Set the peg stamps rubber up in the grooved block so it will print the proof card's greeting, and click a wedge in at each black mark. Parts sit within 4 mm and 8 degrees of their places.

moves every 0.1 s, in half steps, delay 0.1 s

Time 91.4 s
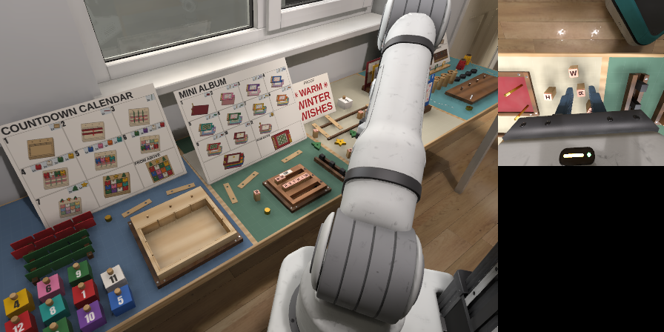C541 R596665450500600500422500437030e570542387

R500506500
hold
hold
R499500499500500500477
hold
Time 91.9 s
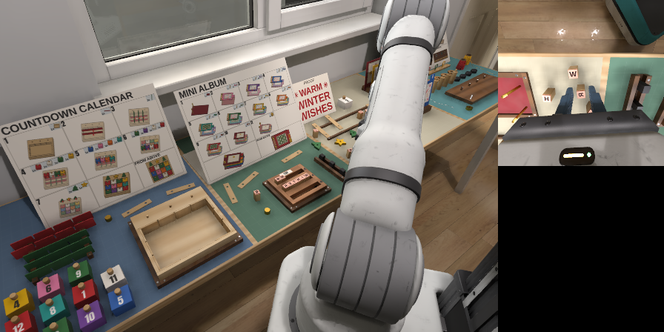C541 R596666450500600500422500437030e570543387

hold
hold
hold
hold
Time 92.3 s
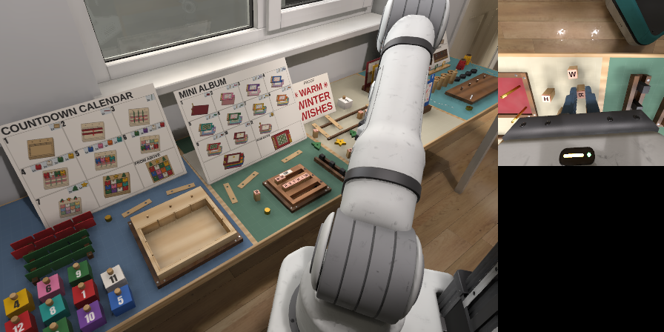C541 R596666450500600500422500437015e570543387

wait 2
R500484500
R500464500
R494436497500496500500
R483420495499490499500
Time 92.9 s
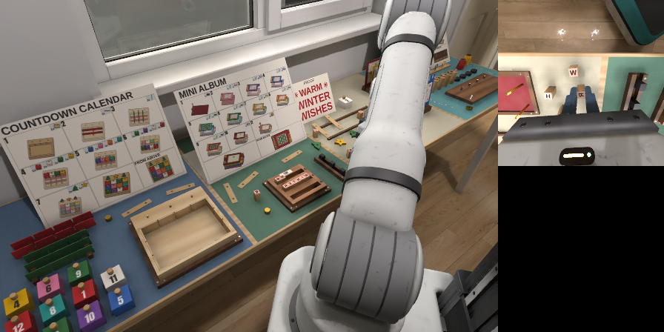C541 R596662450500600500422500437015e570541386

R459434485499474499500
R430458474500456500500
R402480464500438500500
R382494456499426501500
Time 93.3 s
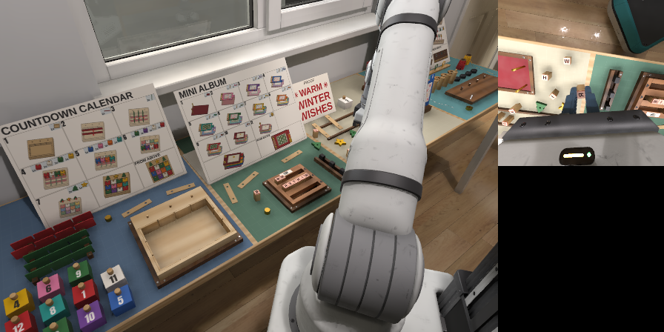C541 R587649447500600500436501423015e563529381

R373500453499420501500
R370502453500418500500
R369508451500418500500
R370516453499420501500
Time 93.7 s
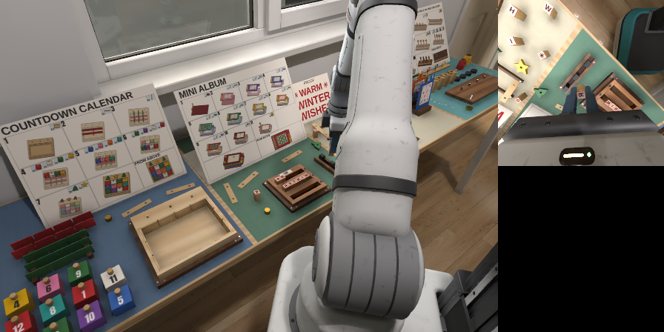C541 R560648437500600500490500401015e549519377

R383524457499426501500
R400528462499436501500
R429522473500454500500
R456514485500472500500
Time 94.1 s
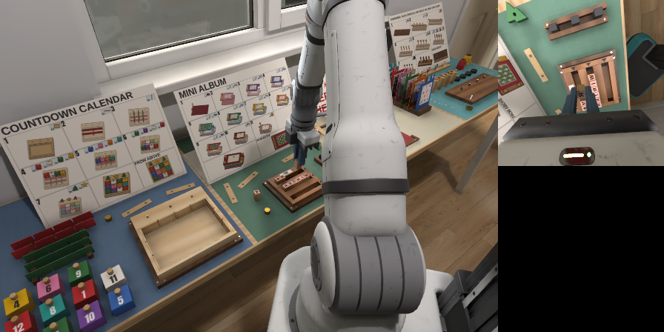C541 R535653427500600500544500410015e535517376

R480506492499486501500
R494502497
hold
hold
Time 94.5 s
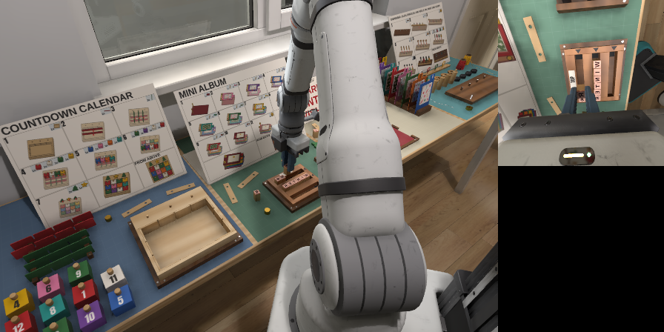C541 R529655425500600499556499417015e532518376

R501506501501502501500
R501514501
R501520501
R499522501
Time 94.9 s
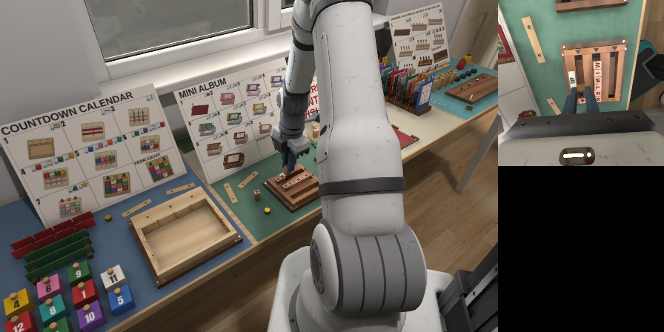C541 R529656425499600500555500417015e532518377

R499524499
R499522499
R499518499501500499500
R499514499
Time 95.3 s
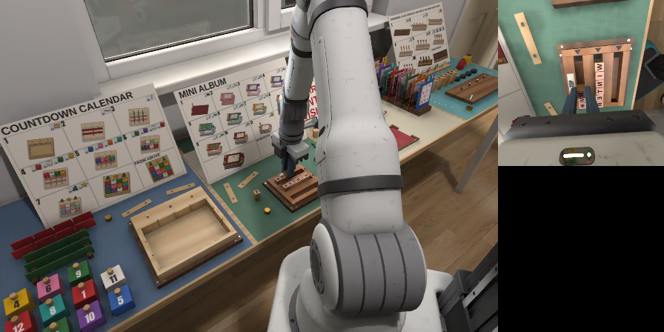C541 R529661425499600500555500417015e532522380

R499510499
R500506500
hold
hold
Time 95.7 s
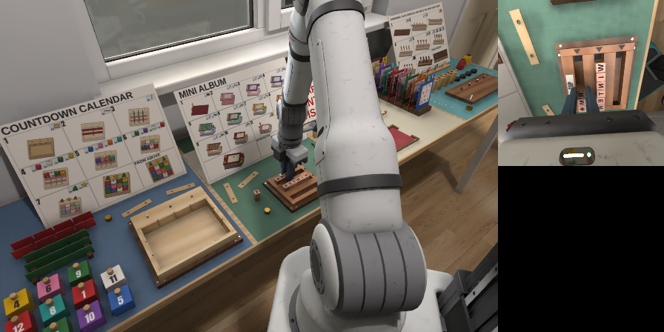C541 R528664425500600500556500417015e531523381

hold
R500500500500500500512
hold
hold
hold
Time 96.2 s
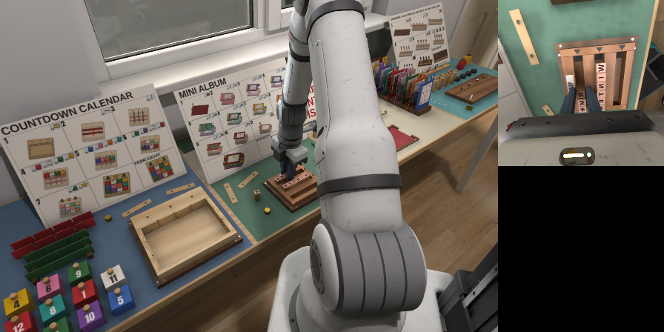C541 R528664425500600500555500417025e531523381

hold
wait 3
R500484500
R500466497
R501436484
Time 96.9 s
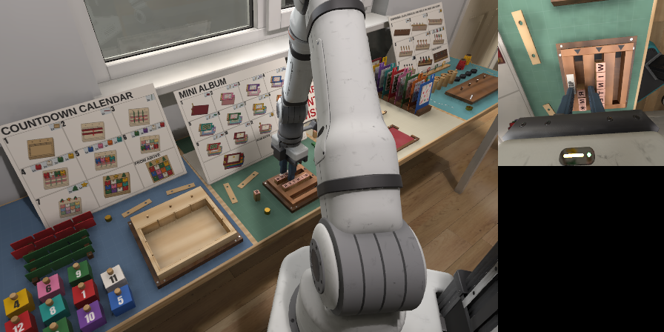C541 R528661425500600501555500417027e531522380

R502408469
R503388439
R507384412
R508400399
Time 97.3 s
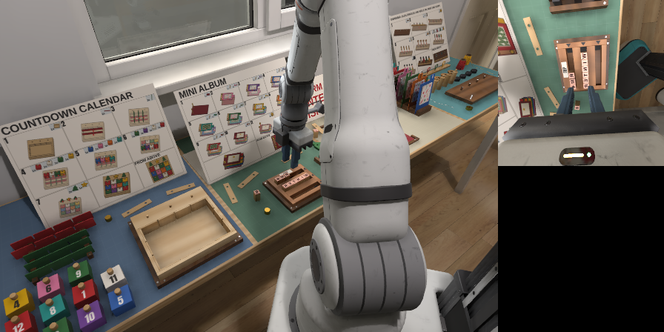C541 R529641415500600501555501417027e532508366

R507426401
R504462426
R503492453
R501504479
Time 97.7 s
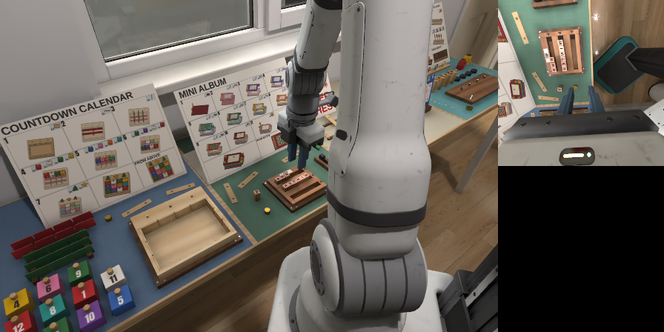C541 R530628397500600501555501417027e534495342

hold
hold
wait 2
B500500505
B500500514
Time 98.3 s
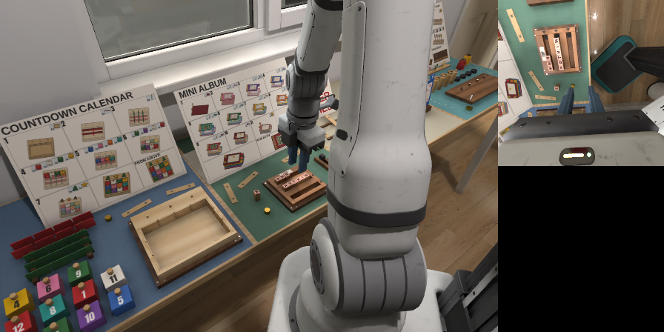C541 R530628396500600500555500417027e534494341

B500500528
B500500542
R499500499 B500500554
B500500567
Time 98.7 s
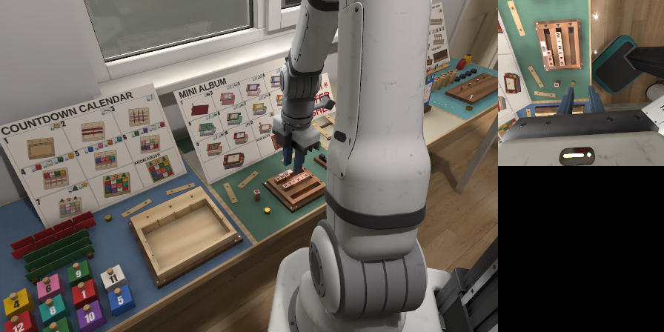C541 R526628395500600500559500419027e532494340

B500500579
B500500589
R499500499 B500500599
B500498608
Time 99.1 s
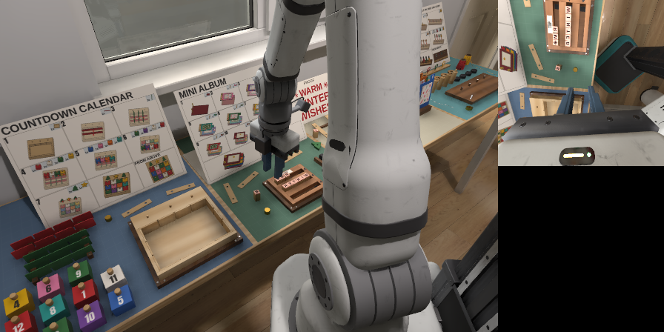C541 R512628389500600500570500429027e526494337

B500499615
B500499617
B498497619
R501500504 B498497617
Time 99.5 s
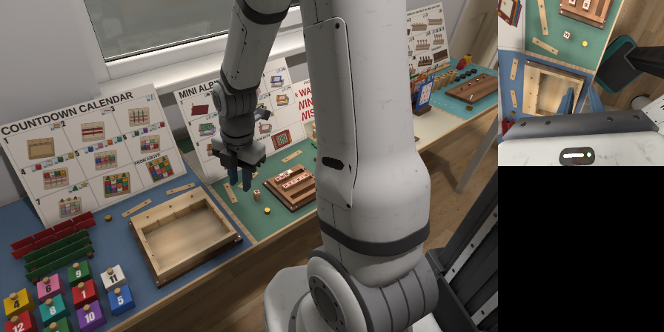C541 R492628377500600501584500446027e518494330

B502501609
B501498602
B499495595
B501499585
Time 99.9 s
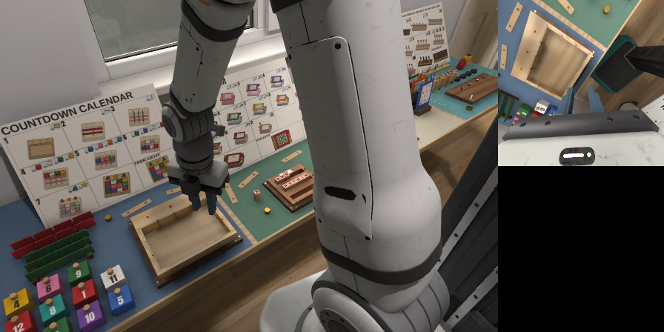C541 R475628360500600501595500470027e512494321

B501498578
B499495567
B502498556
R501500496 B502499546
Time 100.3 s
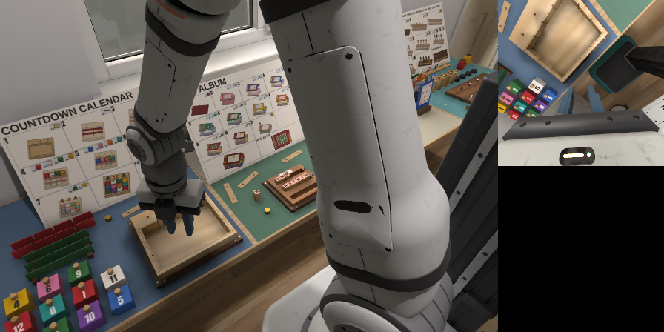C541 R466628347500600500599500487027e509494314

B500496534
hold
B500498512
R499498496 B496497508
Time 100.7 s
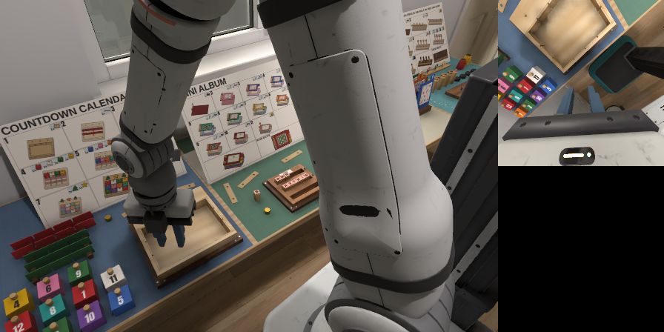C541 R463628340500600500600500495027e508494310

B491497506
B487498502
B484498500
B480498498
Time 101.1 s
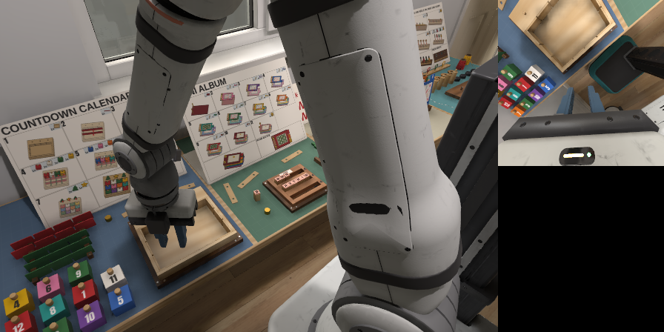C541 R464628340500600500600500497027e511494312

B476498496
B472499495
B469499495
B466499495
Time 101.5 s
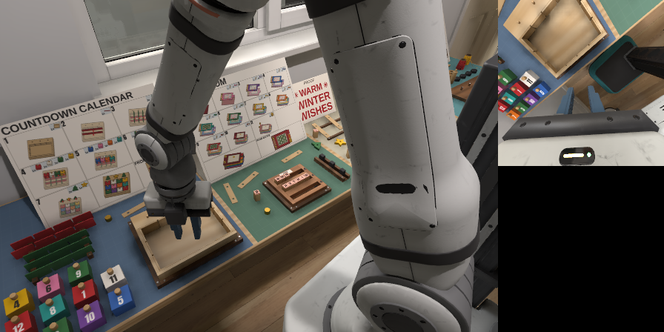C541 R472628346500600500600500498027e518494318

B463499496
R501500501 B460500497
B457500498
B454500499
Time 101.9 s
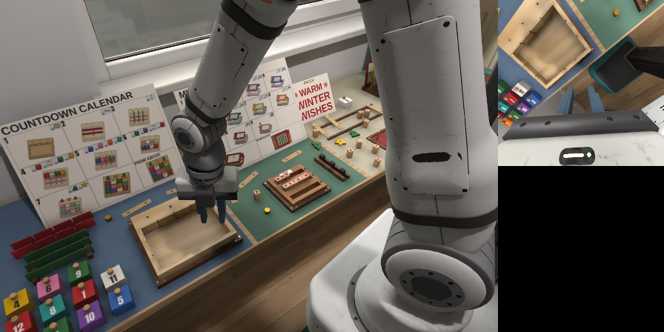C541 R484628356500600500600500498027e530494328

B452500500
B450500500
B448500501
B447500502
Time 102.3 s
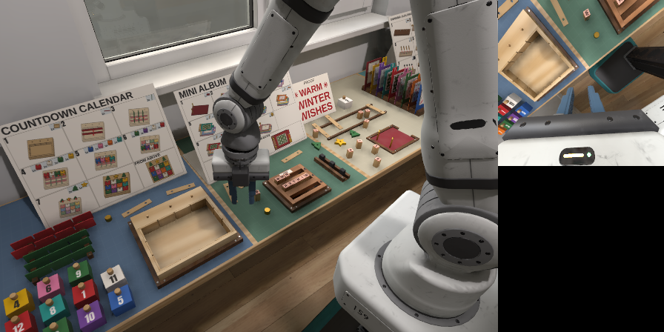C541 R499628370500600500600500498027e546494342

B445500502
B444500503
B443500503
B442500504
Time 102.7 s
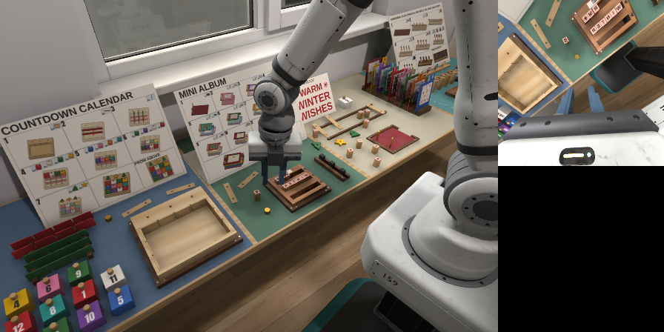C541 R517628385500600500600500499027e564494357

B442500504
B442500504
B442500504
B443500504
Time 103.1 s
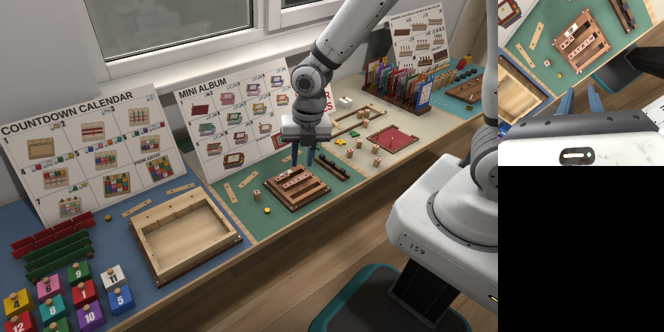C541 R536628401500600500600500500027e583494374

B444500504
B445500504
B445499504
B447499503
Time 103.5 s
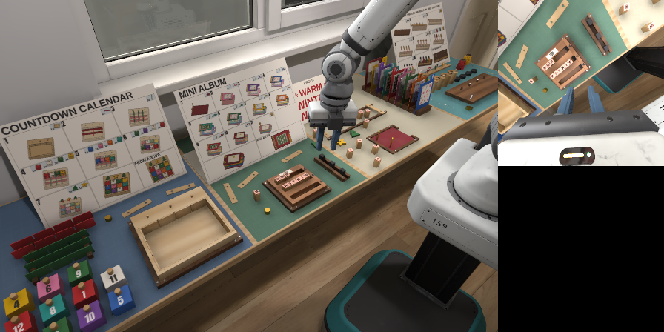C541 R554628416500600500600500501027e601494390

B449499502
B451499502
B453499501
B456499500
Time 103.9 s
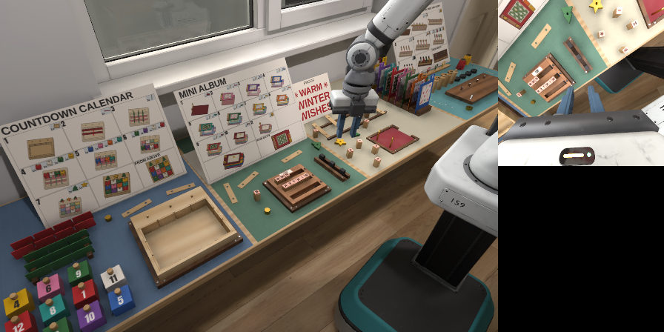C541 R570628430500600500600500503027e618494404

B458499500
B461499500
B464499499
B467499498
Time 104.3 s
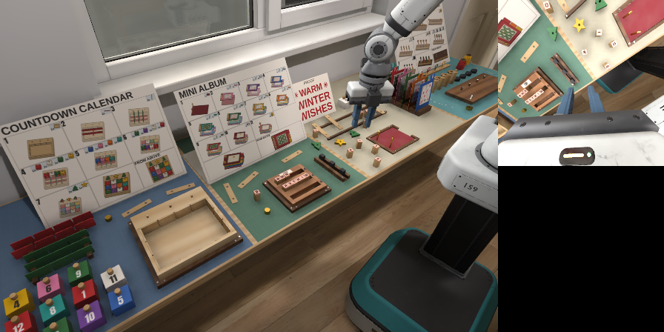C541 R583628442500600500600500504027e631494417

B471499497
B474499497
B477499496
B481499497
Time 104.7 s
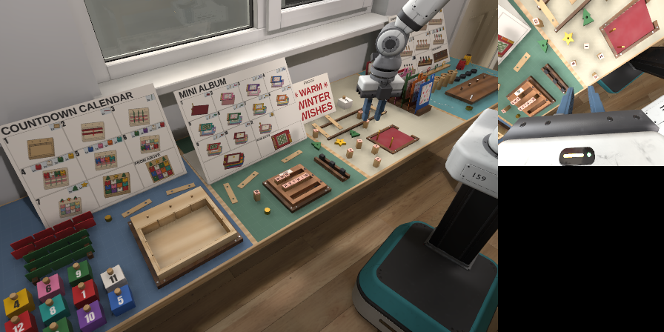C541 R592628450500600500600500504027e641494425

B485499497
B489499497
B493499497
hold
